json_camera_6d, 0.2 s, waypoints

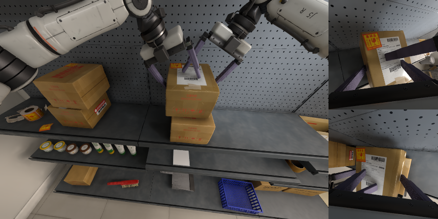R 141 -130 443, -45 61 65, 88 40 24, 128. L 63 -116 429, 49 49 72, 87 -18 -46, 128. Base. Head 5 41. Camera 1371, 0 -75 -66
{"right": {"position": [0.141, -0.130, 0.443], "rotation": [0.113, -0.681, 0.724, 0.884, 0.401, 0.240], "gripper": 0.128}, "left": {"position": [0.063, -0.116, 0.429], "rotation": [0.095, -0.852, 0.515, 0.868, -0.182, -0.461], "gripper": 0.128}, "base": [0.000, 0.000, 0.000], "head": [0.080, 0.719]}

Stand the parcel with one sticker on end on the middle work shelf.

{"right": {"position": [0.133, -0.133, 0.439], "rotation": [0.111, -0.682, 0.723, 0.869, 0.419, 0.262], "gripper": 0.128}, "left": {"position": [0.071, -0.116, 0.425], "rotation": [0.103, -0.855, 0.509, 0.853, -0.187, -0.487], "gripper": 0.128}, "base": [-0.003, 0.000, -0.018], "head": [0.079, 0.718]}
